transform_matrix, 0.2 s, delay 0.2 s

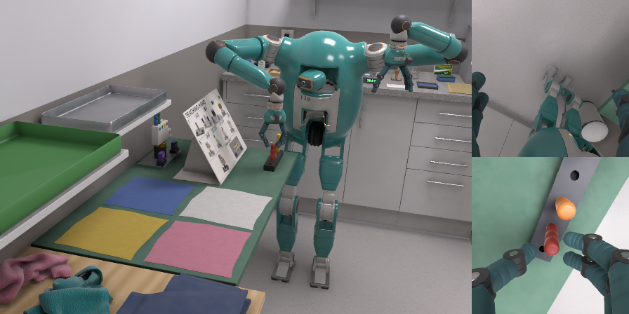R 401 -138 99, 1 0 -100, -40 92 -1, 27, tips 0 -22 146, 12 22 147, -12 21 146. L 340 296 353, 0 0 -100, 50 -87 0, 126, tips 0 75 145, 12 -74 147, -12 -74 147. Base. Camera 2300 161 776, -91 -22 -36, -24 97 3
right matrix: -0.915 -0.403 0.005 0.401 -0.403 0.915 -0.003 -0.138 -0.004 -0.005 -1.000 0.099; gripper: 0.027; thumb: 0.000 -0.022 0.146; index: 0.012 0.022 0.147; middle: -0.012 0.021 0.146
left matrix: 0.866 0.500 -0.002 0.340 0.500 -0.866 0.004 0.296 0.000 -0.004 -1.000 0.353; gripper: 0.126; thumb: 0.000 0.075 0.145; index: 0.012 -0.074 0.147; middle: -0.012 -0.074 0.147
base: 0.000 0.000 0.000

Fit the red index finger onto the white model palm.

right matrix: -0.915 -0.403 0.017 0.402 -0.403 0.915 -0.004 -0.139 -0.014 -0.010 -1.000 0.089; thumb: 0.000 -0.023 0.146; index: 0.012 0.022 0.146
